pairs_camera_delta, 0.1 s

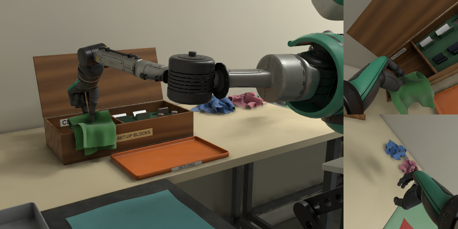R 489 -101 1524, 3 96 27, -78 -15 60, 35, tips 15 22 124, 23 72 125, 6 72 125, -10 40 66, -21 40 59. L -243 5 1148, 2 96 28, 53 23 -82, 0, tips 13 -34 124, 24 -47 125, 6 -50 126, -10 -43 55, -22 -42 51. Base. Camera 434, -1 -96 -27

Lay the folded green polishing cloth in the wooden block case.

R: position x=+0 y=+0 z=+0 thumb thumb_x=+0 thumb_y=+0 thumb_z=+0 index index_x=+0 index_y=+0 index_z=+0 middle middle_x=+0 middle_y=+0 middle_z=+0 ring ring_x=+0 ring_y=+0 ring_z=+0 little little_x=+0 little_y=+0 little_z=+0 | L: position x=-10 y=+5 z=+19 rotation rx=+0.1 ry=-0.1 rz=+0.1 thumb thumb_x=+7 thumb_y=-36 thumb_z=-17 index index_x=-5 index_y=+17 index_z=-8 middle middle_x=-2 middle_y=+19 middle_z=-12 ring ring_x=+0 ring_y=+1 ring_z=+1 little little_x=+0 little_y=+0 little_z=+0
